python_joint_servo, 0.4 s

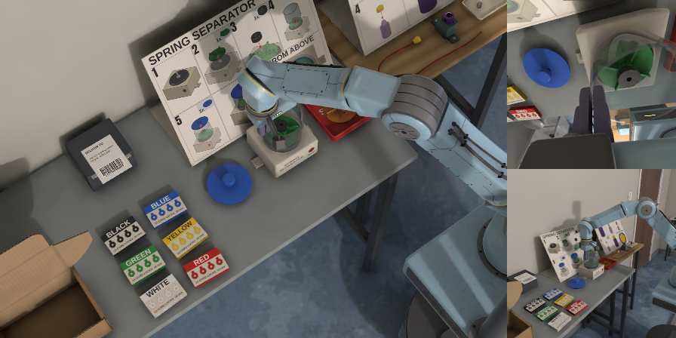R joints -39 40 -9 77 -13 75 6, 558 328 911, -1 2 -100, 0 -100 -2, 2. Torso joints 411. Camera -221 815 2521, 39 -23 -89, -57 -82 -4
arm.servo_j([-0.673, 0.695, -0.166, 1.336, -0.233, 1.317, 0.113])
arm.gripper.move(0.002)
torso.move(0.411)

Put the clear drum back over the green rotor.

arm.servo_j([-0.672, 0.697, -0.167, 1.341, -0.229, 1.301, 0.119])
arm.gripper.move(0.000)
